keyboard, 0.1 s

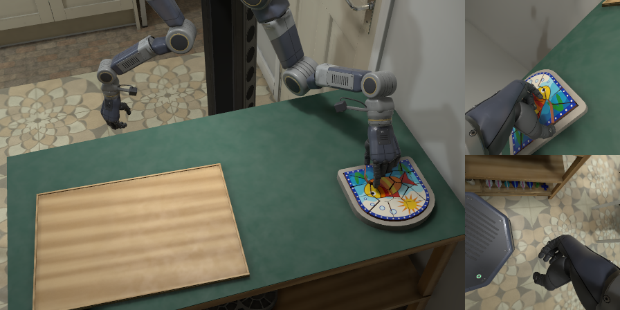R -424 1439 1517, 27 83 49, -40 56 -72, 32, tips 15 23 124, 21 70 125, 4 70 125, -12 70 122, -28 73 109. L 353 1123 964, 0 100 0, -11 0 99, 43, tips 15 -8 124, 15 -87 125, 6 -44 74, -10 -41 65, -22 -40 58. Base. Camera 1984, -1 74 68, 100 2 0

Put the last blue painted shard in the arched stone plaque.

R> x1 L> r4 ring 0 1 1
